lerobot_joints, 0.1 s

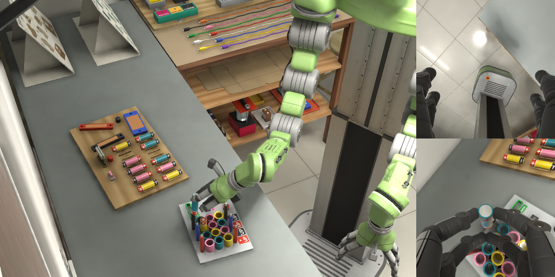R joints -17 18 29 72 6 -134 -135, 617 -208 165, 28 -61 -74, -96 -16 -23, 15, tips 18 -15 146, 18 16 146, -18 6 143, -18 -6 143. L joints 11 -16 88 44 112 157 -150, 491 274 160, 0 0 -100, 31 -95 0, 126, tips 18 74 147, 18 -74 147, -18 -74 147, -18 74 147. Torso joints 813. Base. Camera 1392 463 1415, -55 -46 -70, -63 78 -1
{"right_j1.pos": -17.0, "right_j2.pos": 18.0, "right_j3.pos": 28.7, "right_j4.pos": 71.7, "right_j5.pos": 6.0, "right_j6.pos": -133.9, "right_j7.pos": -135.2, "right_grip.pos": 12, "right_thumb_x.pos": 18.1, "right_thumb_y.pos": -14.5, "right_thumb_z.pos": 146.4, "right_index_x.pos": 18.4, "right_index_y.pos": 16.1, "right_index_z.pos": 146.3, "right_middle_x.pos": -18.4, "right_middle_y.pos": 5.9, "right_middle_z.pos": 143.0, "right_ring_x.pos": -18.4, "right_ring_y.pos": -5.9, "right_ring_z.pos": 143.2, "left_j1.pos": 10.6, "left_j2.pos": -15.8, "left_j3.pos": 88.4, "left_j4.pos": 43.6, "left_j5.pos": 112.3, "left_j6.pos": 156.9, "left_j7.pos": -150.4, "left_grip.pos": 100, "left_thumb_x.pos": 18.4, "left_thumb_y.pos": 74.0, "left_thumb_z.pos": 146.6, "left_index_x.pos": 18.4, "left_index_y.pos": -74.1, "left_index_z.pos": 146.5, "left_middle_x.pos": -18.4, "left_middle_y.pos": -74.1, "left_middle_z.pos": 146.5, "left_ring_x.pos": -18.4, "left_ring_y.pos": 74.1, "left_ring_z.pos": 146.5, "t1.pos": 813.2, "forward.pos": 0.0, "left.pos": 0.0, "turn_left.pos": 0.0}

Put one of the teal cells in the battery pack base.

{"right_j1.pos": -21.5, "right_j2.pos": 25.3, "right_j3.pos": 25.9, "right_j4.pos": 62.3, "right_j5.pos": 5.6, "right_j6.pos": -136.5, "right_j7.pos": -140.0, "right_grip.pos": 0, "right_thumb_x.pos": 18.1, "right_thumb_y.pos": -3.1, "right_thumb_z.pos": 141.7, "right_index_x.pos": 17.4, "right_index_y.pos": -1.4, "right_index_z.pos": 139.3, "right_middle_x.pos": -18.4, "right_middle_y.pos": -1.2, "right_middle_z.pos": 140.0, "right_ring_x.pos": -18.4, "right_ring_y.pos": 1.4, "right_ring_z.pos": 140.0, "left_j1.pos": 10.7, "left_j2.pos": -15.9, "left_j3.pos": 88.5, "left_j4.pos": 43.6, "left_j5.pos": 112.3, "left_j6.pos": 157.0, "left_j7.pos": -150.5, "left_grip.pos": 100, "left_thumb_x.pos": 18.4, "left_thumb_y.pos": 74.0, "left_thumb_z.pos": 146.6, "left_index_x.pos": 18.4, "left_index_y.pos": -74.1, "left_index_z.pos": 146.5, "left_middle_x.pos": -18.4, "left_middle_y.pos": -74.1, "left_middle_z.pos": 146.5, "left_ring_x.pos": -18.4, "left_ring_y.pos": 74.1, "left_ring_z.pos": 146.5, "t1.pos": 813.2, "forward.pos": -0.1, "left.pos": 0.2, "turn_left.pos": 0.0}
